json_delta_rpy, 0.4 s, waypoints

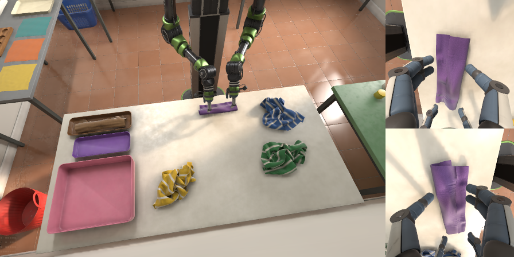R 403 -78 63, 0 0 -100, -100 -1 0, 61, tips 0 -40 145, 12 38 147, -12 38 146. L 391 76 62, 0 0 -100, 100 1 0, 61, tips 0 40 145, 12 -38 147, -12 -38 147. Base. Camera 1041 -245 1057, -44 5 -90, 13 99 -1

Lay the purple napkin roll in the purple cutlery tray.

{"right": {"position": {"x": 5.4, "y": -0.1, "z": 0.5}, "rotation": {"roll": 0.0, "pitch": -0.1, "yaw": 0.0}, "grip": 0.49, "thumb": {"thumb_x": 0.0, "thumb_y": -0.4, "thumb_z": 0.0}, "index": {"index_x": 0.0, "index_y": 0.4, "index_z": 0.0}, "middle": {"middle_x": 0.0, "middle_y": 0.4, "middle_z": 0.0}}, "left": {"position": {"x": 5.9, "y": -1.0, "z": 0.4}, "rotation": {"roll": 0.0, "pitch": -0.1, "yaw": 0.0}, "grip": 0.49, "thumb": {"thumb_x": 0.0, "thumb_y": 0.1, "thumb_z": 0.0}, "index": {"index_x": 0.0, "index_y": -0.1, "index_z": 0.0}, "middle": {"middle_x": 0.0, "middle_y": -0.9, "middle_z": 0.0}}, "base": {"forward": -0.1, "left": 0.2, "turn_left": 0.0}}
